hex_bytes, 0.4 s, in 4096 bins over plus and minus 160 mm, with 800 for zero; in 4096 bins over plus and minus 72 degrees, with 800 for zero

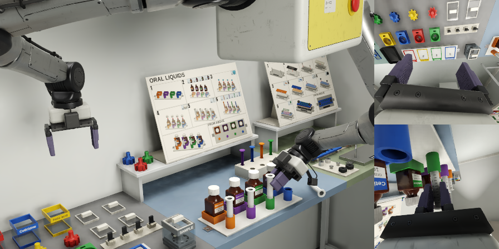R 239 549 1191, -72 63 -29, 38 1 -92, 16. L -299 327 985, 0 100 0, 93 0 37, 94. Base. Camera 1486, -1 28 96, 100 5 0

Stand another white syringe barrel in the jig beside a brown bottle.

88D7FD87E800800800FF8800800800800800800000800800800
